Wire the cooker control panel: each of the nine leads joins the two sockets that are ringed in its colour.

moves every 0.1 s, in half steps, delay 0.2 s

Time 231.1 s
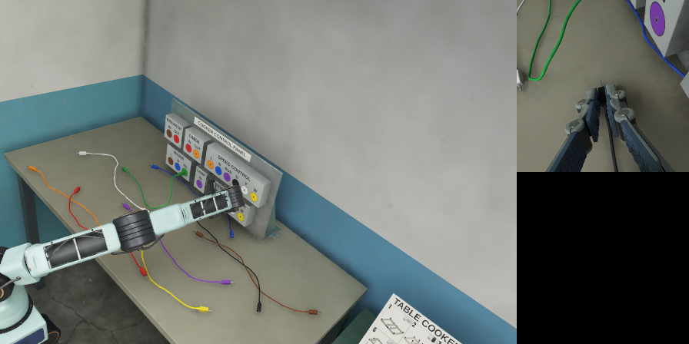C535 R486766551452571552573500568010e458707453

hold
R500488500
R500472500500502500500
R501456499500510500500
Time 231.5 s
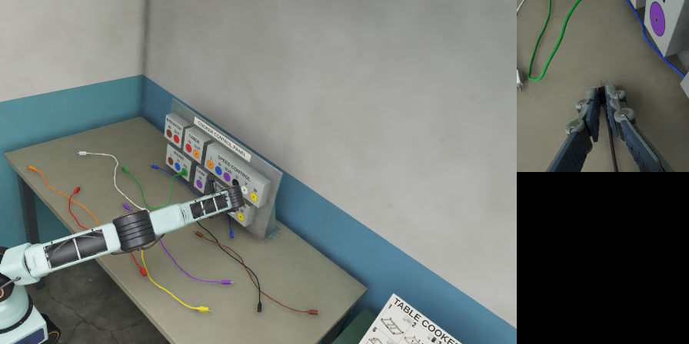C535 R486766551452571552573500568010e458707453

R503452494500520500500
R504460490501530499500
R504472487501534499500
R505478486500538500500
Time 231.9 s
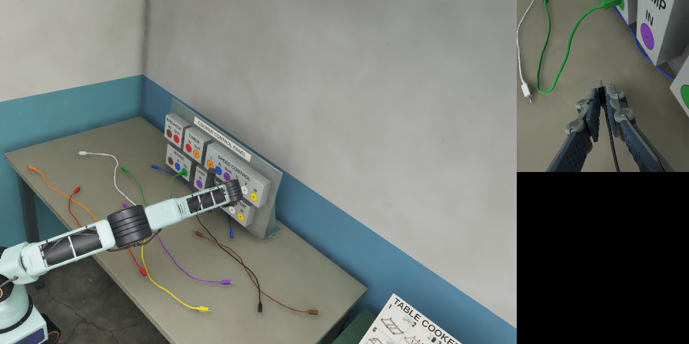C535 R486758550458571557580500560010e455701449

R505478486497538500500
R505480486493538499500
R507484484489536497500
R508488483487536496500
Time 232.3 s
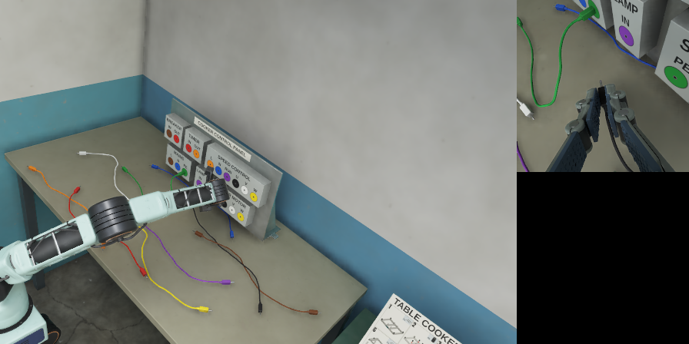C535 R487753547476572565594500535010e448686438

R509488484486536498500
R509488484486534498500
R509490484486534500500
R509494484486536500500
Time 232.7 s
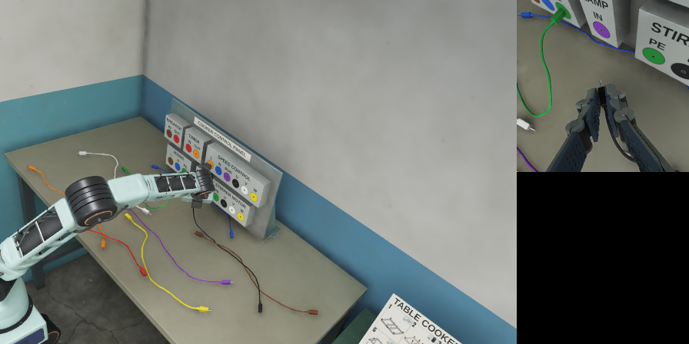C535 R489750544495578562600500507010e436674437

R511496483486536500500
R512494484487536502500
R514496483489536503500
R515498484497536500500
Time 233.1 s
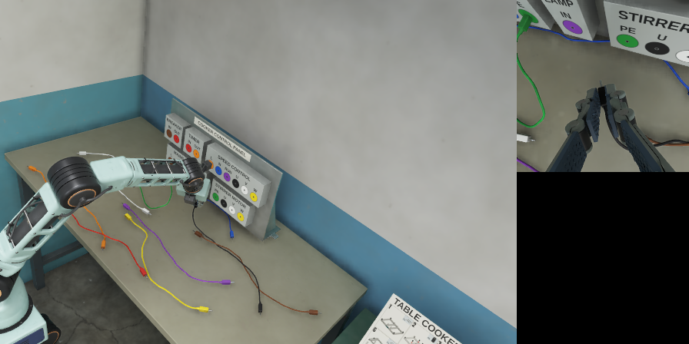C535 R491749540511584553598500480010e426667442

R515496484508534497500
R518498484515534493500
R518500487518532490500
R517500494518532487500
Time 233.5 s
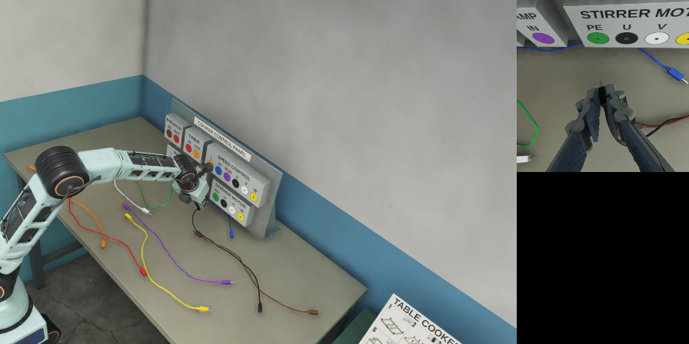C535 R495748537525583550589500455010e418663444

R520502499515530487500
R529506511512522490500
R537510519510514493500
R535510522506508494500
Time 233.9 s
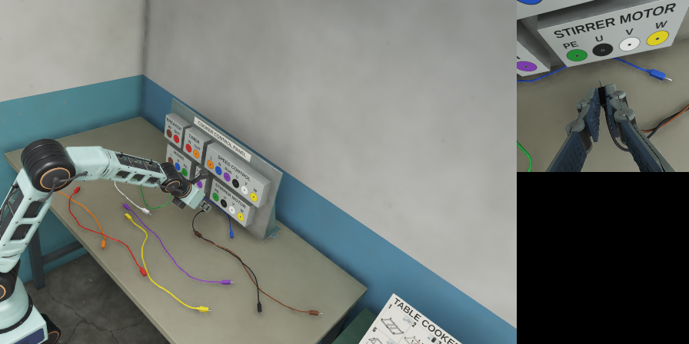C535 R499748536543574552577500436010e411659445

R525506521
R515504517
R510502510
R504502504
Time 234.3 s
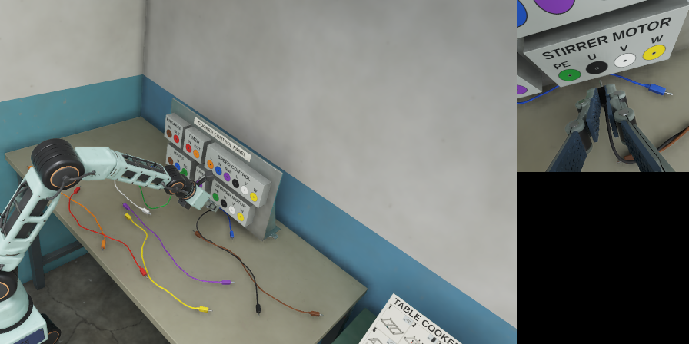C535 R506750540548570552574500432010e414662449

R504500501
R501500501
hold
hold
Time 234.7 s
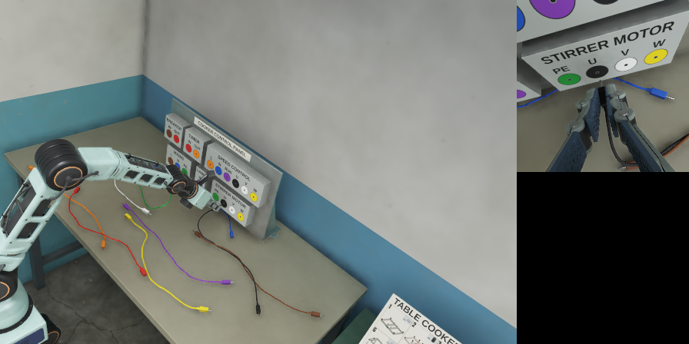C535 R507750542548570552574500433010e416663451

hold
R504500504
R509500508
R510500512
R510500512
R510500512
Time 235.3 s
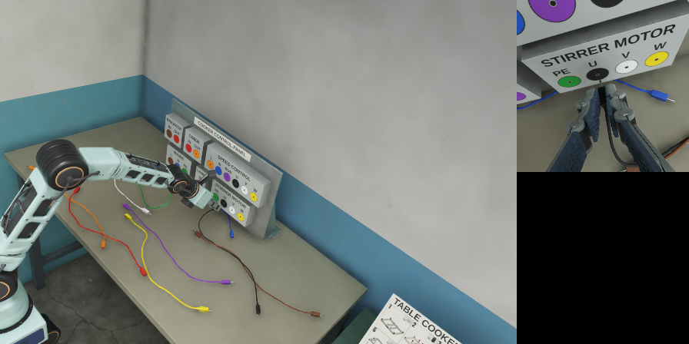C535 R507750543548570552574500432010e416663452

R509500511
hold
hold
R504500501
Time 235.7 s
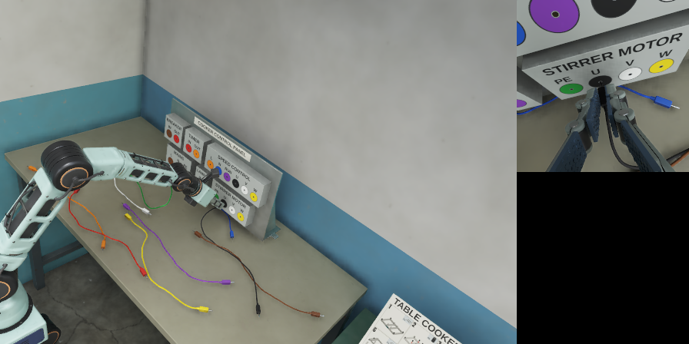C535 R509750545547571552574500433010e418665453

hold
R506500503
R510500510501500499500
R516500515503500497500
R519502518
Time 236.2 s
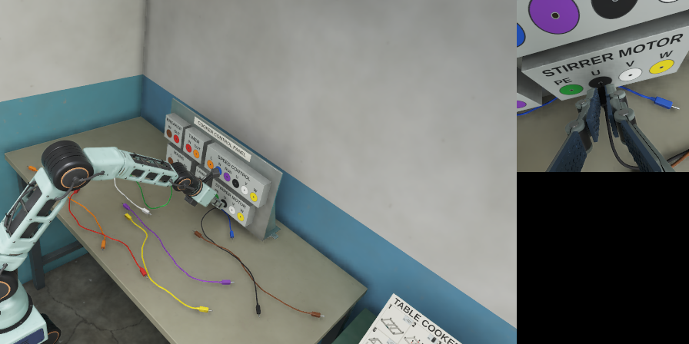C535 R509750545548571552574500433010e418665454

R522502523504502496500
hold
R517502517504500496500
hold
